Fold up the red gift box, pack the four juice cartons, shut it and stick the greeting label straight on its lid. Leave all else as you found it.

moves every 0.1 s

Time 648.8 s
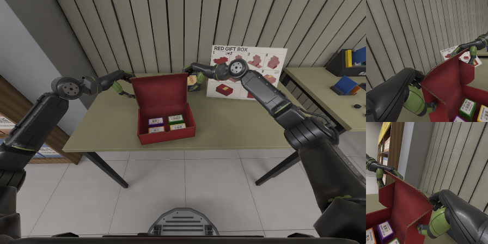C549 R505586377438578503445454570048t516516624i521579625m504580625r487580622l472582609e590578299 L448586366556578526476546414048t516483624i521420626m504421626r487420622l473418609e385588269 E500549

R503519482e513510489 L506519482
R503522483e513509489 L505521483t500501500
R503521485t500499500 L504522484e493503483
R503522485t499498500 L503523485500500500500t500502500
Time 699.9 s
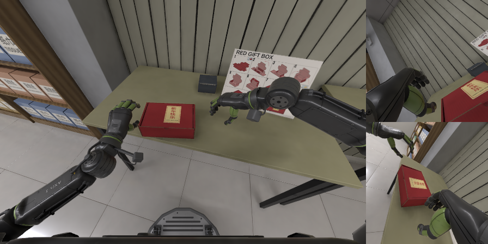C549 R538598338488599511428484567050t515514624i521580626m504580625r488580622l473582609e623567273 L453598341511557581492582443050t515486624i521421625m504421625r488420622l473418609e386605242 E500549

hold
hold
hold
hold
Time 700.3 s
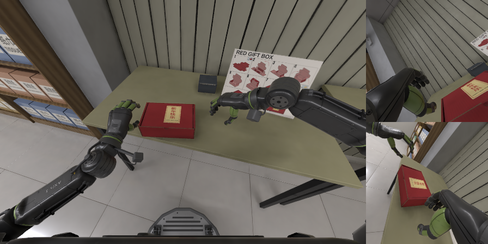C549 R538598338488599511428484567050t515514624i521580626m504580625r488580622l473582609e623567273 L453598341511557581492582443050t515486624i521421625m504421625r488420622l473418609e386605242 E500549

done
